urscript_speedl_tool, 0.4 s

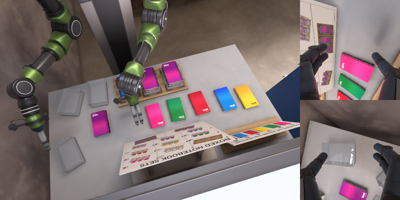R -509 721 153, -20 91 -37, -61 19 77, 102, tips 0 -60 146, 12 59 147, -12 59 146. L -112 797 277, 10 88 -47, -29 48 83, 97, tips 0 58 146, 12 -56 147, -12 -56 147. Base. Camera 881, -5 91 40, 100 6 0

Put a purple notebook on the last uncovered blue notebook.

speedl(in_tool([0.001, 0.001, 0.000, 0.00, 0.00, 0.00]), a=5) # right
rq_move(48) # right
set_thumb([0.000, 0.000, 0.000]) # right
set_index([0.000, 0.000, 0.000]) # right
set_middle([0.000, 0.000, 0.000]) # right
speedl(in_tool([0.207, 0.056, 0.002, -0.25, -0.37, -1.41]), a=5) # left
rq_move(57) # left
set_thumb([0.000, 0.000, 0.000]) # left
set_index([0.000, 0.000, 0.000]) # left
set_middle([0.000, 0.000, 0.000]) # left
set_base([0.000, 0.000, 0.000])
